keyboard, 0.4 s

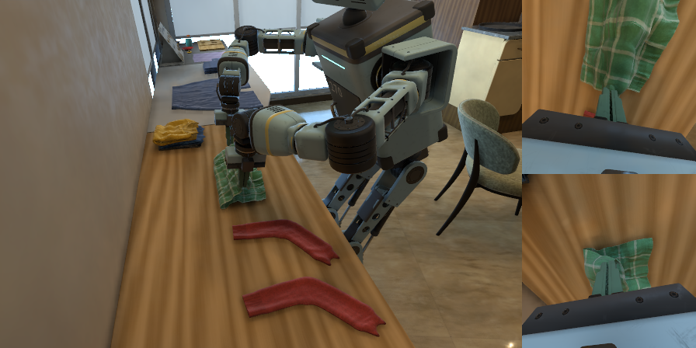R -138 560 1083, -8 99 -14, 97 11 22, 2. L -77 559 812, -15 98 10, 96 12 23, 2. Base. Camera 1445, -2 55 84, 100 4 0

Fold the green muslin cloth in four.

R> d34 f34 w11 i2 l3 L> d35 f34 w11 k1 l3
